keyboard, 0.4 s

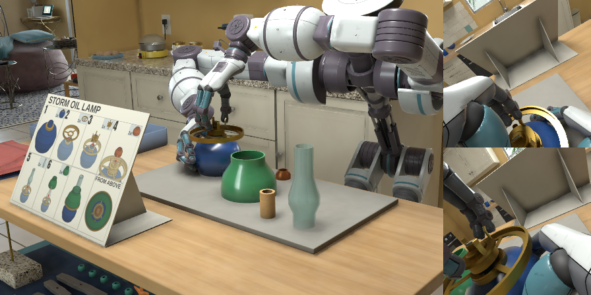R -48 502 1647, 58 45 -68, -76 -1 -65, 119, tips 21 -20 149, 30 135 151, 6 125 155. L -35 395 1638, -2 100 2, 61 -1 79, 63, tips 21 -16 153, 34 -100 155, 9 -100 155. Camera 1418, -1 28 96, 100 4 0

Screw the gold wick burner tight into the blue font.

R> x6 L> a2 f2 s1 i1 q50 x1 thumb 0 -2 0 index 0 1 0 middle 0 1 0
